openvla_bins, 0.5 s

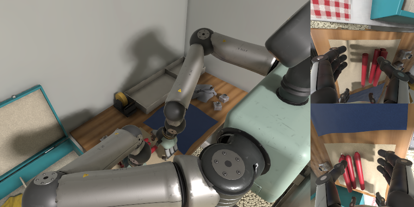R 23 192 1007, -21 51 83, 66 70 -27, 75, tips 0 -47 145, 23 46 147, 0 46 147, -23 46 147. L -100 278 922, -21 52 83, -66 -70 27, 76, tips 0 48 145, 23 -47 147, 0 -46 146, -23 -46 147. Base. Camera 886, -3 -72 -69

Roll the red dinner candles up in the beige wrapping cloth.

127 127 129 128 128 128 208 128 118 128 128 137 128 128 138 128 128 138 128 127 128 128 128 128 128 209 128 138 128 128 119 128 128 119 128 128 119 128 128 128 128
